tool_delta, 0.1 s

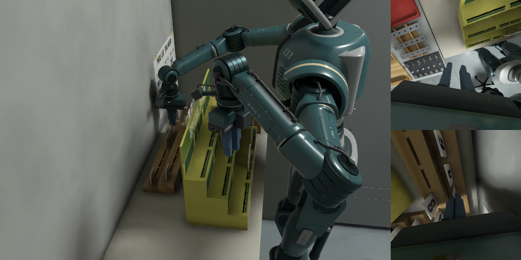R -138 855 1337, 0 100 1, -98 0 19, 2. L 55 572 766, 0 100 0, 66 0 75, 20. Base. Camera 922, -3 56 83, 100 6 0

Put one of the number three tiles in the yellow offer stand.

R498495473500500492498 L500500500 B500500500
